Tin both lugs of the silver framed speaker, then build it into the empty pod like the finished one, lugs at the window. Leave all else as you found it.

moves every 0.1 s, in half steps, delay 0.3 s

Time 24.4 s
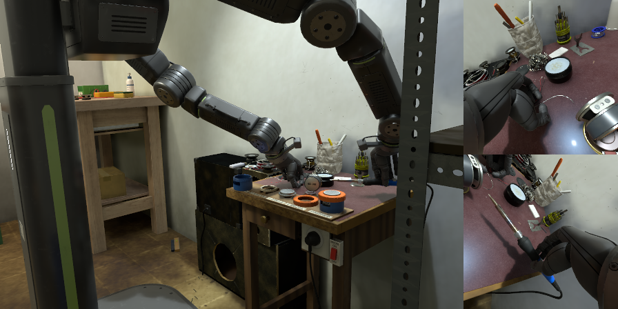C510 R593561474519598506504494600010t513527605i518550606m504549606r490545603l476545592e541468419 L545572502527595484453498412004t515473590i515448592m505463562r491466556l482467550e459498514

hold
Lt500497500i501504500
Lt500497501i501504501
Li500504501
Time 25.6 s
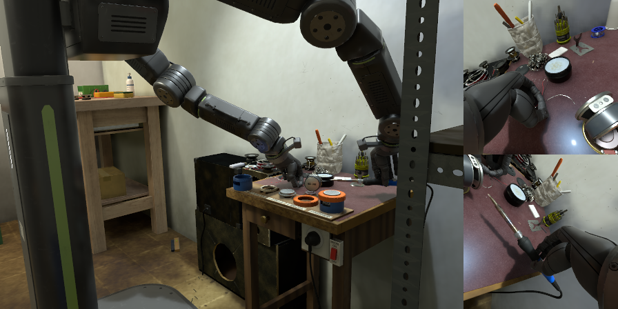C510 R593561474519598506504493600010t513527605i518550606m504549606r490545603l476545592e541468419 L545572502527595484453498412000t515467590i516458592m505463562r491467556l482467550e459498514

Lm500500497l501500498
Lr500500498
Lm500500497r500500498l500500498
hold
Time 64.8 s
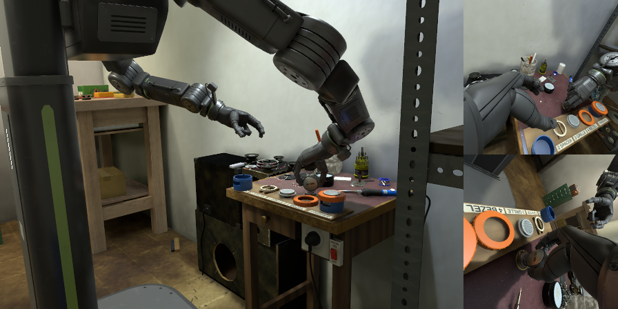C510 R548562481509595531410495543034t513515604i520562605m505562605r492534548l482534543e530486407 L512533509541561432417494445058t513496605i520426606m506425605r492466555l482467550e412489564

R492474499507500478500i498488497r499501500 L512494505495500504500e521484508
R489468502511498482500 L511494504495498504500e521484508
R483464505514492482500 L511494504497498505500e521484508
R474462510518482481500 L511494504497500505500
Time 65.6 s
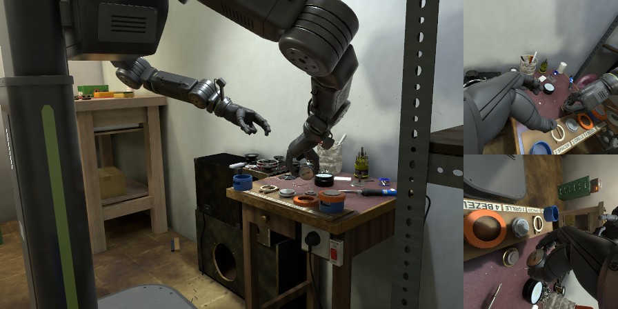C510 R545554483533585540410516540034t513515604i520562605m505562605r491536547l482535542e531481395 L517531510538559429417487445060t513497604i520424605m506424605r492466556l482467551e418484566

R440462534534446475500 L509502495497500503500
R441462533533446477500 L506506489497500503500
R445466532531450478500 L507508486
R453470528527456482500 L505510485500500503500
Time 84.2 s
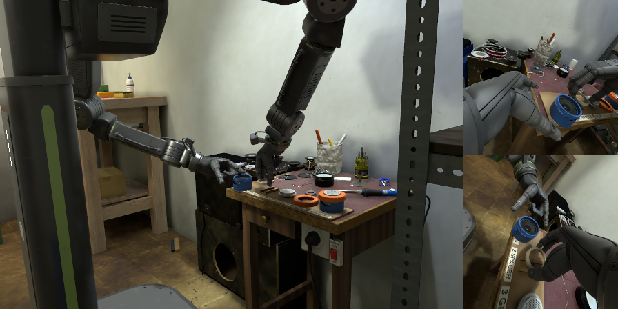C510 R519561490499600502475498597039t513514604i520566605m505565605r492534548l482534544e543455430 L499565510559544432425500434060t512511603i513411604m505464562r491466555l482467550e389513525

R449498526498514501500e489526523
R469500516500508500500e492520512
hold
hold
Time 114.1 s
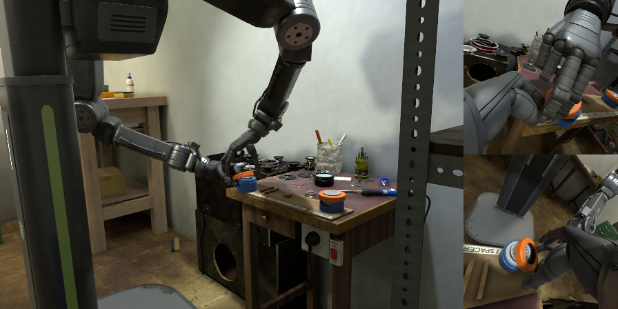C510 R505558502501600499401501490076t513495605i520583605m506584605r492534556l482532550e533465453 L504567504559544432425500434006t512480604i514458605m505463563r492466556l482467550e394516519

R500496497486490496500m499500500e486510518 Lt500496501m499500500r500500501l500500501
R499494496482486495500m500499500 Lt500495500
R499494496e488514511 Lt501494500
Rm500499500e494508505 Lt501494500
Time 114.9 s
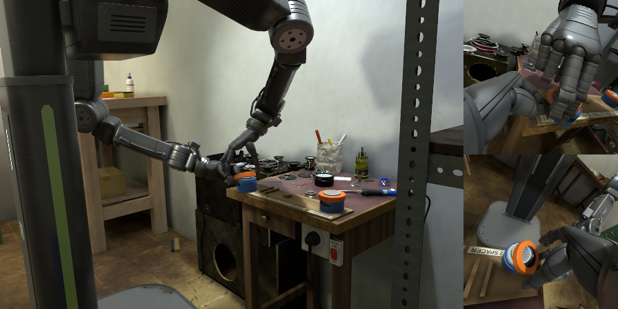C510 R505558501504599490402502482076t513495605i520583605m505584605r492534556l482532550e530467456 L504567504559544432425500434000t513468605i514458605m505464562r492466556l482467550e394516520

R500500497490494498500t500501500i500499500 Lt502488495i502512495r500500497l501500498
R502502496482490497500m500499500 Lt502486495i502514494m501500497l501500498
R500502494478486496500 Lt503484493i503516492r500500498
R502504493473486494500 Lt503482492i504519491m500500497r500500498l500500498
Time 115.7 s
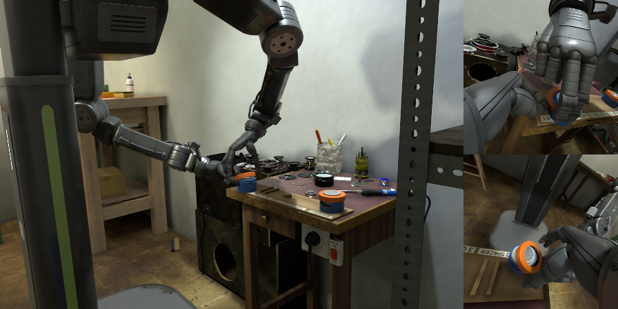C510 R506558500508597476404502474072t513497605i520582605m505582605r492534556l482532550e526469462 L504567504559544432425500434000t510465604i515460604m505463557r492467551l482467546e394516520

R500498497485492495500e450484552 Lt503499500i500498501m500500501r499498500l500499500
Lt502496499i501503499m500500502l500499501
Lr500500502
Lm500500502r500500501l500500501
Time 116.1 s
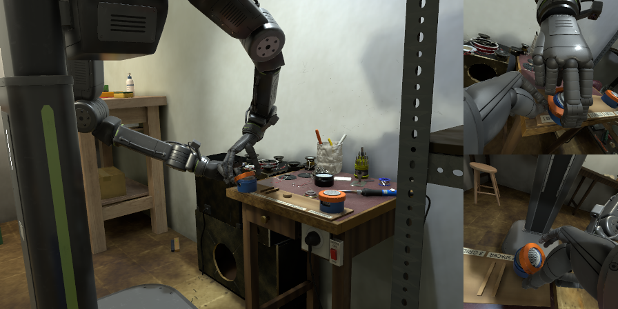C510 R506559498513592462406499466072t513496605i520582605m505582605r492534556l482532550e516470471 L504567504559544432425500434000t510466604i515458605m505463554r492466549l482467544e394515520

Rt500502500i500498500m500498500 Lm500500501
Rt500505500i500495500m500495500
Ri500495500m500495500
Rt500504500i500495500m500495500 Lt502497499
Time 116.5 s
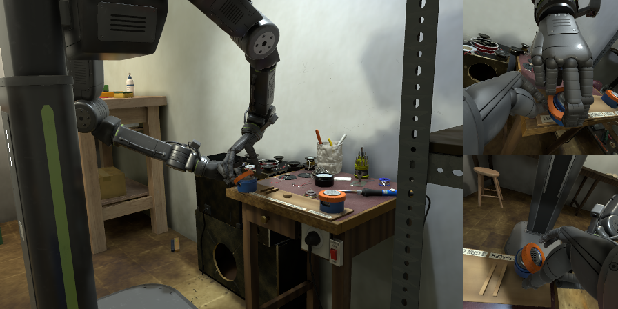C510 R506559498514591460406499465072t513497605i520582605m505582605r492534556l482532550e513469475 L504567504559544432425500434000t510466604i515458605m505463557r492465551l482466546e394515519

Rt500504500i500495500m500495500 Li501503499
Rt500504500i500495500m500495500
Rt500504500i500495500m500495500 Li500503499
Rt500504500i500495500m500495500
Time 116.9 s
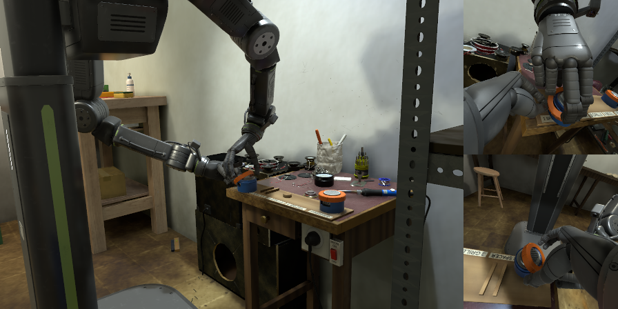C510 R506559498514591460406499465061t513502605i520575605m505576605r492534556l482532550e513469475 L504567504559544432425500434000t511466604i516458605m505463557r492465551l482466546e394515519

Rt500504500i500495500m500495500
Rt500504500i500495500m500495500
Rt500504500i500495500m500495500
Rt500504500i500495500m500495500
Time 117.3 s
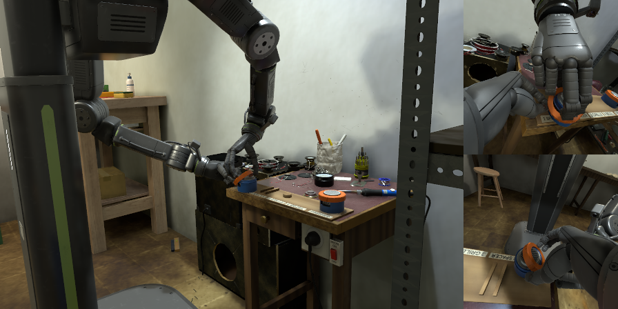C510 R506559498514591460406499465049t513507605i520569605m505569605r492534556l482532550e513469475 L504567504559544432425500434000t511466604i516458605m505463557r492465551l482466546e394515519

Rt500504500i500495500m500495500
Rt500504500i500495500m500495500
Rt500505500i500495500m500495500 Lt502494498i501506498
Rt500505500i500495500m501500500 Lt503486495i502514494
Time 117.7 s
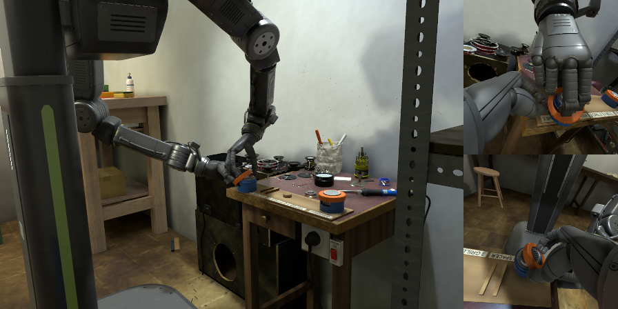C510 R506559498514591460406499465038t513511605i520562605m505563605r492534556l482532550e513469475 L504567504559544432425500434000t511466604i516458605m505463557r492465551l482466546e394515519

Rt499500500i500494500m500501500 Lt502489496i501510495m500500498r500499498l500500498
R500500497500498500500t500503499i500498499m500498499 Lt503489496i502511495
Rt500508499i499497499m500495499r500500499l500501499 Lt504486495i502513494m500500498r500499498l500499498
Rt501509499r500500497l500500498 Lt504486494i499514492m500499498r500499498
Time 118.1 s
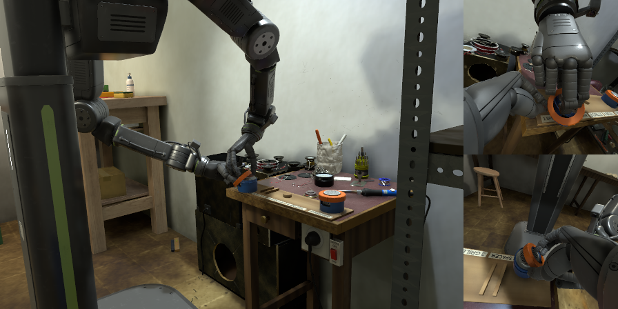C510 R506559498514591460406499465031t513515605i520558606m505560605r492534556l482532550e513469475 L504567504559544432425500434000t510465604i514459605m505463557r492465551l482466546e394515519

Rt500507499i499496499m500496499l500500498 Lt505487495i499512494
Rl500500498 Lt506486494i502514492m500499498l500500499
Rt500505499i500496499m500496499r500501498 Lt507484493i503515491
Ri500497500m500497500l500501499 Lt505503502i499496502m500501500r500501500l501500500
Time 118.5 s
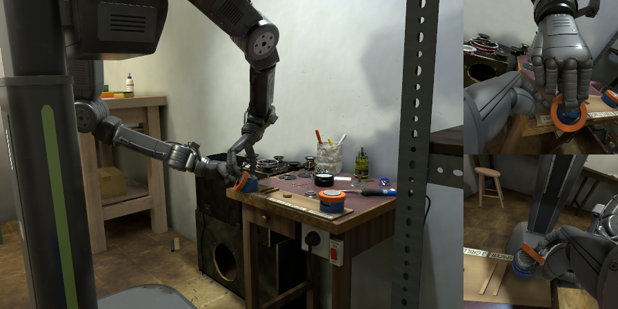C510 R506559498514591460407499464024t513520604i520556605m505557605r492534554l482533548e513469475 L504567504559544432425500434000t508459601i516465602m505463554r492464548l481465544e394515519

Lt504507503i499491503m500501503r500501503l501501502
Rt501505499i500496499 Lt503508504i499490503m500501505r500502505l501502504
R502500499m500498500 Lt504504502i500495502r500501504
Rm500498500 Lr500500501l500500502
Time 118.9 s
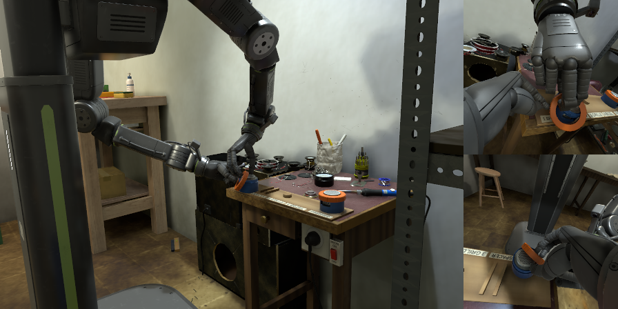C510 R506559498514591460407499464019t513522604i520554605m505554604r492535551l482533547e513469475 L504567504559544432425500434000t508457601i516468601m505463553r492464548l482465543e394515519

Rt500504500 Lt503504502i501496503m500500501l500499500
Rt500504500i499496500m500498500r499500499l500500499 Li501496502
Rt500502500i499497500m500499500
Rr500500499 Lt502503501i501498501
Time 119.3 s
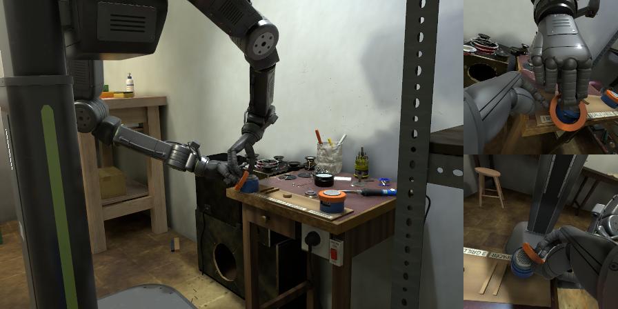C510 R506559498514591460407499464015t513525603i520552604m505552604r492535551l482534547e513469475 L504567504559544432425500434000t508457601i516466602m505463557r492465552l482467547e394515519

Rt500505499i500495499m500496499
Rt500507499i500494499 Li501498501
Rt500508498m500496499r500500499l500500499
Rt500510497i499493498m499495498l500501499 Lt501503501
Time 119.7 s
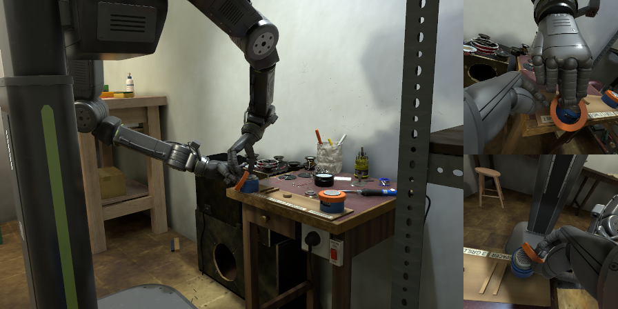C510 R506559498514591460407499464013t513525604i519552605m505552605r492535550l482534546e513469475 L504567504559544432425500434000t508457602i517464603m505463557r492465551l482466546e394515519

R500500497500502500500t500511497i499492498m499494498r500501498l500501499 L497498500i501498501
R500498497501506502500l500501499 L495498504
R502496499501508502500t501510497m500495498r500501498l500501498 L491496508
R502494499503512503500t501509497 L489494512t501503501
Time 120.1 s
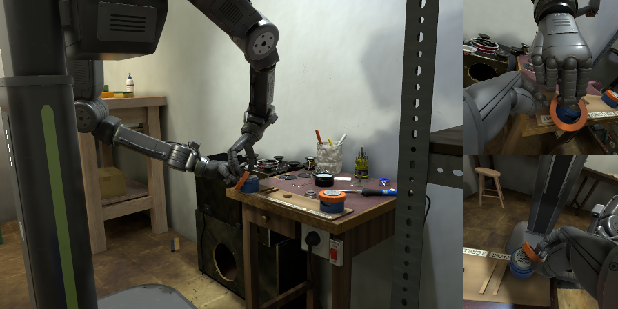C510 R506559498514591460407499464011t513526604i520550605m505550605r492535550l482534545e513469475 L504567504559544432425500434000t509458601i518464603m505463557r492465551l482466546e394515519

R504494499501514504500t501508498i499495498m500496499 L486492515
R504494499501516504500t501505499i499497499m500498500 L485492516
R504494499501516504500i499498499l501499501 L485494516
R504492499501520504500 L486494515
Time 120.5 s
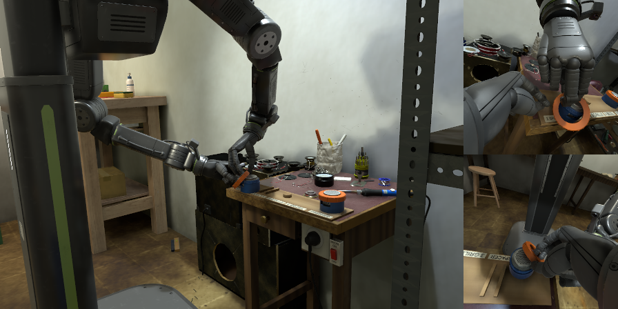C510 R506558498511591460405498469009t513527604i520548605m505549604r492536547l481535543e514469474 L502566505559544432425500434000t508459602i518464603m505463558r492465551l482466546e393515521

R506492498501524504500r500500501e526506475 L489494512t501506502i500495502
R509494498503530503500t501506499i500496499m500497499e533510465 L491496508t501521504i499482504m500500502r500500501l500500501
R510496496504536505500e540512454 L494496505t500536503i499466504m500500504r500500502
R512496495504542505500e542510447 Lt501534500i498465500m500500504l500500501
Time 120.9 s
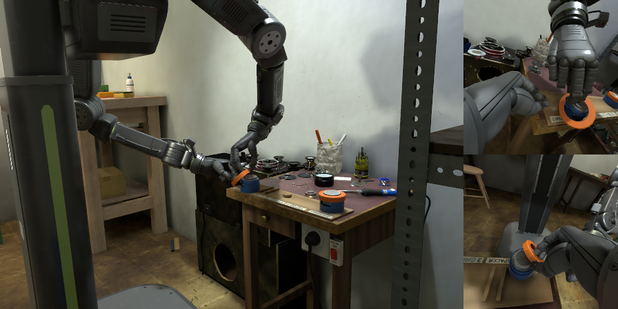C510 R507557498505591460402496479009t513527604i519549605m505549605r492536547l482535543e516468472 L500565508559544432425500434000t508460602i518463603m505463558r492465551l482466546e391514523

R512496495505546506500 Lt502522499i498473498m500500503r500500502l500500501
R512496495504548505500 Li497485497l500500501
R512498495505548506500e538508440 Li498493497l500500501
R513498494505546506500e535508437 Lt501501500i498496498r500501501l500500501
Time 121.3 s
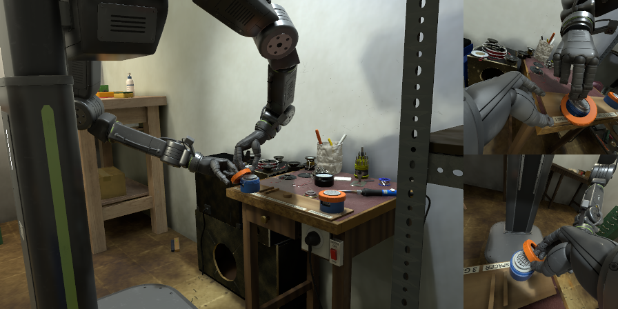C510 R508556498494592462400494501009t513527604i520548605m506549605r492536548l482534544e523470465 L499565509559544432425500434034t509494605i517431608m505463562r492465553l482466547e389513524

R513498494505546506500 Li499498498
R513496494504546505500 Lt501500500r500501501l501501502
R510496494504546505500 Ll501501501
R510496494507546505500 Lt501500500i499500500
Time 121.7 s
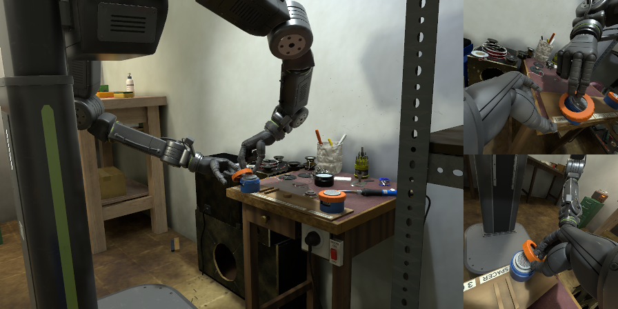C510 R510556498479593469406490531009t513527604i520548605m506549605r492536548l482534544e531471452 L499565509559544432425500434045t511500605i514422606m505463562r492466555l481466549e389513524

R511498491510546505500 Li499500500
R508498488512544505500
R505496485518542505500
R504494483521540506500
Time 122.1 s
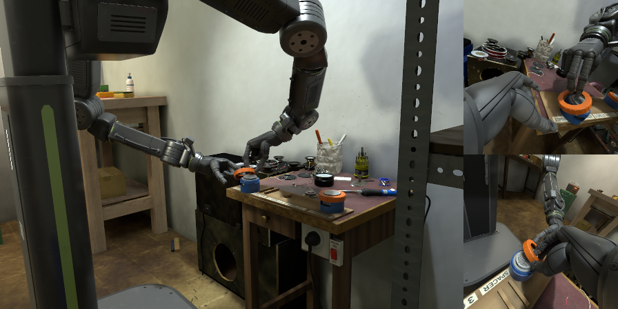C510 R512556497471593477416486553009t513527604i520548605m506549605r492536548l482534544e535470445 L499565509559544432425500434045t512500605i513422605m505463562r492466555l482467550e389513524

R504494480525538504500
R503496479527538503500t500508498m499497499
R501496477527538503500t500507498
R500496479527538503500
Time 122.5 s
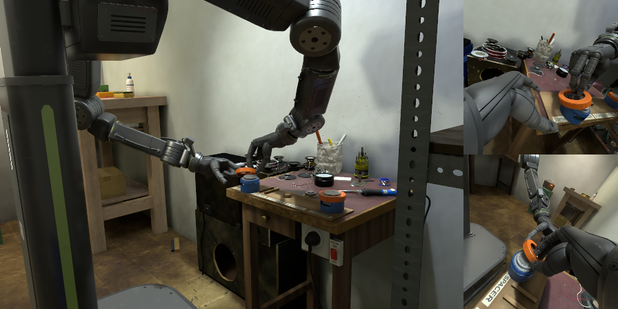C510 R513555495464593495432478570009t513527604i520548605m506549605r492536548l482534544e539471431 L499565509559544432425500434045t512500605i513422605m505463562r492466555l482467550e389513524

R500496479527536503500t501508498i499496499r499500499 L499500498
R501498480528536502500t501507498
R498500480528534502500t501508497
R497500481530532501500t501509497i499495498m500496498l500501499
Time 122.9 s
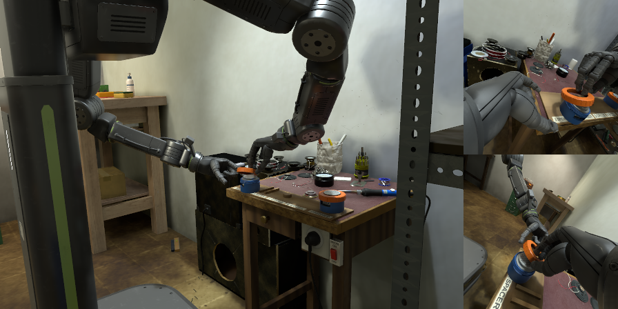C510 R513554492465591521452463580008t513527604i520548605m505548605r492536548l482534544e537475411 L499565509559544432425500434045t512500605i513422605m505463562r492466555l482467550e389513524

R494502481531526496500
R494504481533522495500
R493506483533520492500
R494506484533518492500
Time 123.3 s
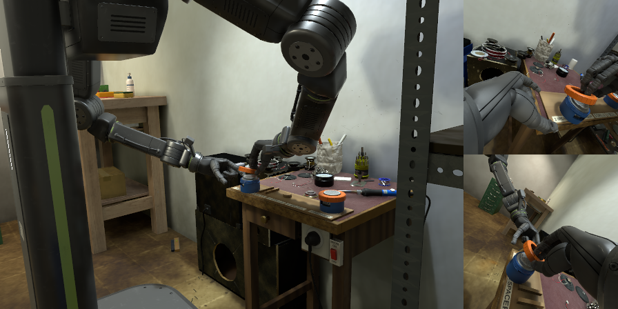C510 R513554490469586540466451580008t513527604i520548605m505548605r491536547l482535543e532481400 L499565509559544432425500434045t512500605i513422605m505463562r492466555l482467550e389513524

R492508485533518489500
R491508487533516489500t500507498i500496499
R491506487529516491500t500506498i500497499m500497499
R494504490524512495500t500507498
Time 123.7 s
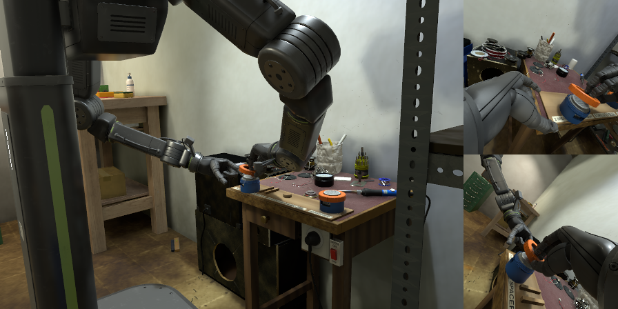C510 R513555488479578559473437573008t513527604i520548605m505548605r491536547l482535543e523489390 L499565509559544432425500434045t512500605i513422605m505463562r492466555l482467550e389514524

R496504493517510495500t500506498
R497502497l500499501
hold
Rr500500501
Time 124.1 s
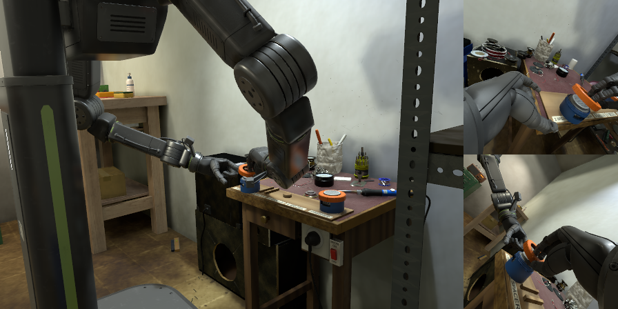C510 R512556486488568573475427564008t513527604i520548605m506548605r491536547l482535543e513495386 L499565509559544432425500434045t512500605i513422605m505463562r492466555l482467550e389514524

hold
hold
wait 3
L498500501
hold
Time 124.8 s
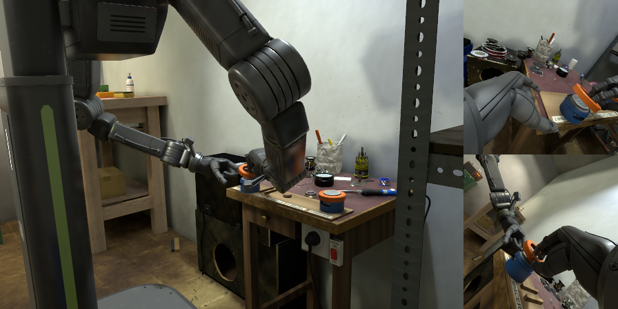C510 R512556486490566575476426562008t513527604i520548605m506548605r491536548l481534544e511497386 L499565509559544432425500434045t512500605i513422605m505463562r492466555l482467550e389514524

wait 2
R497498500495500497500
R497496500490500495500
R498494501482500492500
R498494501478500490500
R497494503475500487500
R497494503475500487500
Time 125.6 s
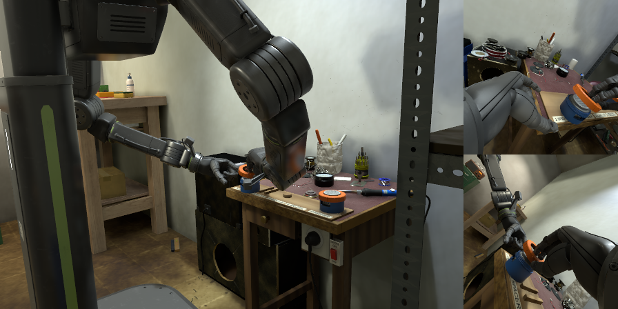C510 R512556486491568572474428565008t513527604i520548605m506548605r491536548l481534544e512496385 L499565509559544432425500434045t512500605i513422605m505463562r492466555l482467550e389514524

R497494503475500487500
R497496503478500490500
R498498501485500492500
R497502500490500495500
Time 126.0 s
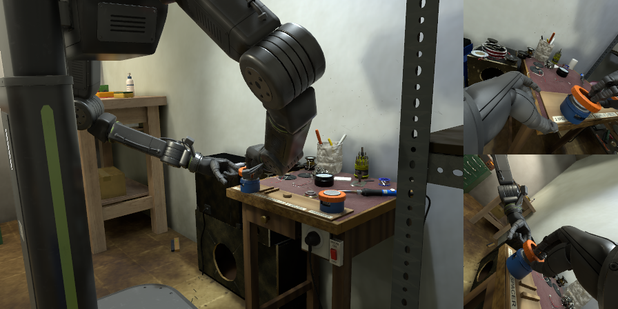C510 R512555486496579562470440574008t513527604i520548605m506548605r491536548l481534544e516492384 L499565509559544432425500434045t512500605i513422605m505463562r492466555l482467550e389514524

R499504498
R499506498
R500506500
R498506501
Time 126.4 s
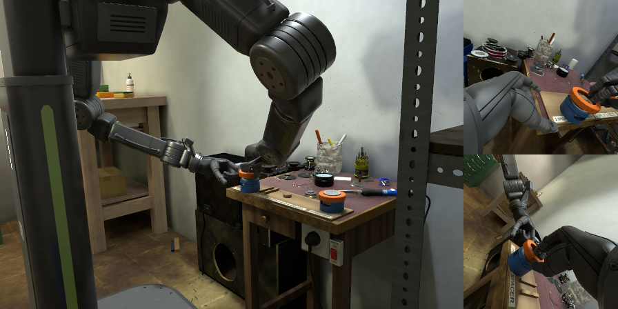C510 R512556487500584554467449579008t513527604i520548605m506548605r491536548l481534544e519489384 L499565509559544432425500434045t512500605i513422605m505463562r492466555l482467550e389514524

hold
hold
hold
hold
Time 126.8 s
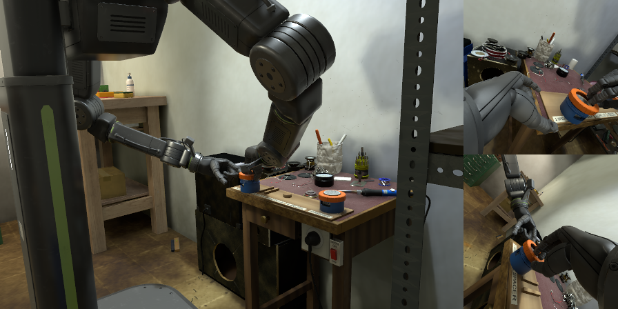C510 R512557487500584554467449580008t513527604i520548605m506548605r491536548l481534544e519489385 L499565509559544432425500434045t512500605i513422605m505463562r492466555l482467550e389514524

hold
R498500501500500497500
R498502501t501506499
R498504501
R498504501
R497504500
Rt501505499i499498499m500498499
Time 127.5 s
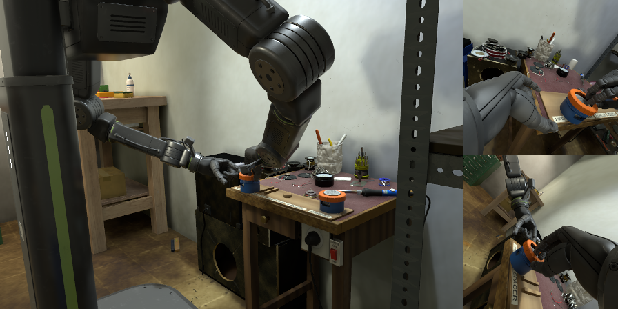C510 R512557487501584554467449580008t513527604i520548605m506548605r491536548l481534544e519489385 L499565509559544432425500434045t512500605i513422605m505463562r492466555l482467550e389514524

R499502498t500502500i500499500m500499500
Rt500499500i500501500m500501500
Rt500499500i500501500m500502500
Rt500498500i500502500m500502500
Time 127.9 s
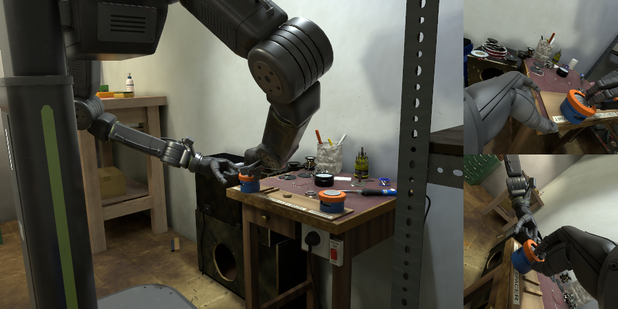C510 R512558487501584554467449580009t514527604i520548605m506548605r491536548l481534544e519490385 L499565509559544432425500434045t512500605i513422605m505463562r492466555l482467550e389514524

Rt500497500i500502500m500503500
Rt500494500i500508500m500507500r500500501l500500501
Rt500496500m500507500r500500503l500500502
Rt499499500r500498505l500500503
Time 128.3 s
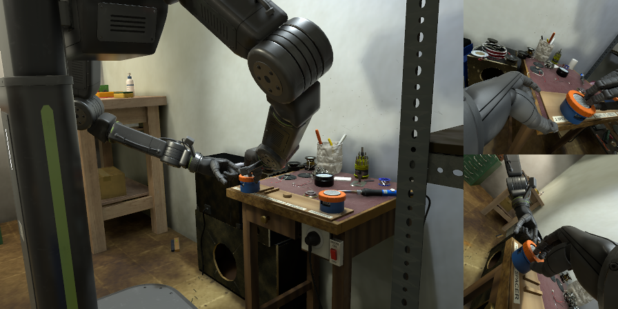C510 R512558487501584554467449580013t513525605i520550605m506550605r491536548l481534544e519490385 L499565509559544432425500434045t512500605i513422605m505463562r492466555l482467550e389514524

Rr500499504l501499504
Rt499499500i500502500m500502500r500500502
R498494501t500493500i500507500m500507500r500500502l501499502
R498488501t500492500i500508500m500508500
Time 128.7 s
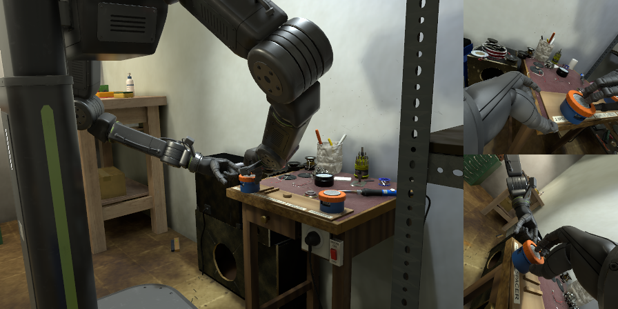C510 R512558487501584554467449580024t513521605i520557605m506557605r491534552l481534546e519490385 L499565509559544432425500434045t512500605i513422605m505463562r492466555l482467550e389514524

R499482498l500500501
R499478498500498500500r500500501l500500501
R498476501497490497500
R498478504496478493500t500498500i500501500m500501500
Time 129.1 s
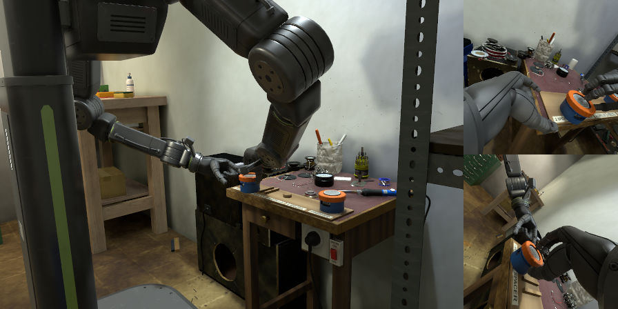C510 R512557487501584554467449580037t513515605i520564606m506564605r491534555l482533549e519490385 L499565509559544432425500434045t512500605i513422605m505463562r492466555l482467550e389514524

R498482507492462488500t500493500i500507500m500507500
R497486508490446485500t500488500i500512500m500512500
R498490510487436482500t500485500i500515500m500515500
R499492508486430481500
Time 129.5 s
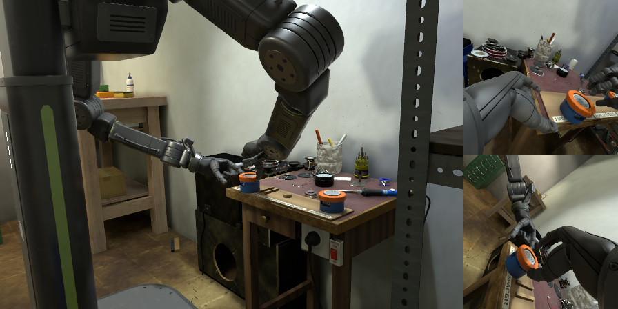C510 R512553487499585553460451577041t512512605i520566605m506566605r491534555l482533550e523486386 L499565509559544432425500434045t512500605i513422605m505463562r492466555l482467550e389514524

R499492508484428479500
R499492508483426478500
R499492508483426478500
R498494510483426478500
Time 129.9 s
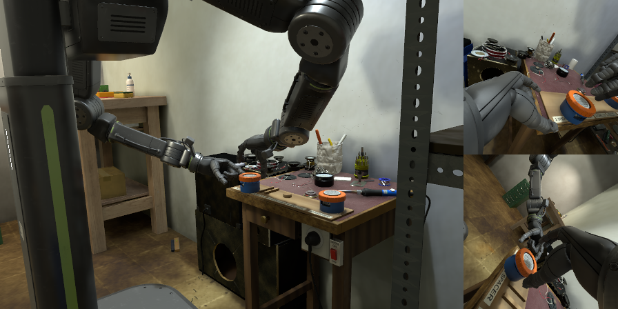C510 R511552489490589545429462560072t512497605i520582606m506582605r491534555l482533550e535476398 L499565509559544432425500434045t512500605i513422605m505463562r492466555l482467550e389514524

R498496510483426478500
R496500511483426478500
R495502510484426479500
R495502510484428479500
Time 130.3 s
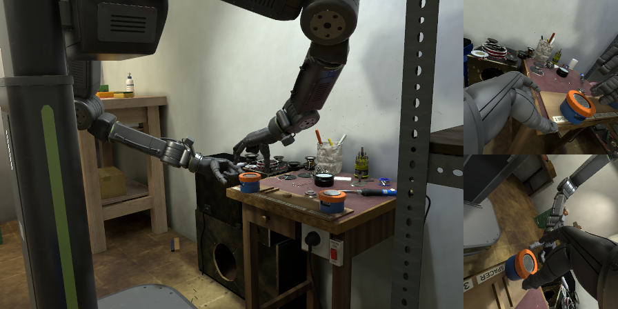C510 R511551490485594531406477526074t512496605i520583606m506582605r491534555l482533550e541467415 L499565509559544432425500434045t512500605i513422605m505463562r492466555l482467550e389514524

R494502511486428478500
R494502511486428478500
R494502511486428478500
R492502509486432481500
